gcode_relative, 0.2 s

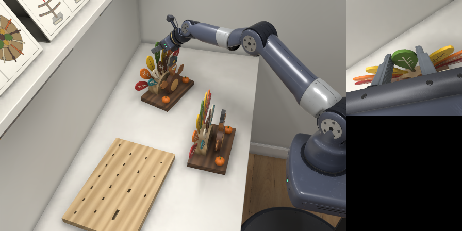R 765 -442 233, 73 -24 -64, -32 -95 -1, 43. Base. Camera 368 882 1096, 18 -71 -68, -97 -24 0

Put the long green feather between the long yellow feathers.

G91 G1 X0.2 Y0.4 Z-3.7 A-0.5 B-0.1 C0.0 S31.7
